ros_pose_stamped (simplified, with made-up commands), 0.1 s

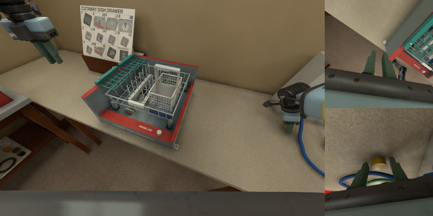R 485 -643 18, -30 -44 -85, 82 -57 1, 50. L 598 404 309, -1 0 -100, 3 -100 0, 16. Base. Camera 200 1 502, 65 0 -76, 0 -100 0
right_pose: {position: {x: 0.4853, y: -0.6428, z: 0.0182}, orientation: {x: 0.852, y: 0.444, z: -0.243, w: 0.134}}
right_gripper: {position: 0.0499}
left_pose: {position: {x: 0.5976, y: 0.4043, z: 0.3095}, orientation: {x: -1.000, y: -0.013, z: 0.004, w: 0.000}}
left_gripper: {position: 0.0160}
base: {forward: 0.0000, left: 0.0000, turn_left: 0.000}

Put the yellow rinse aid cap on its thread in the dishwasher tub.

right_pose: {position: {x: 0.4833, y: -0.6453, z: 0.0191}, orientation: {x: 0.870, y: 0.453, z: -0.171, w: 0.095}}
left_pose: {position: {x: 0.5971, y: 0.4043, z: 0.3100}, orientation: {x: -1.000, y: -0.013, z: 0.004, w: 0.001}}
base: {forward: 0.0002, left: 0.0002, turn_left: 0.000}
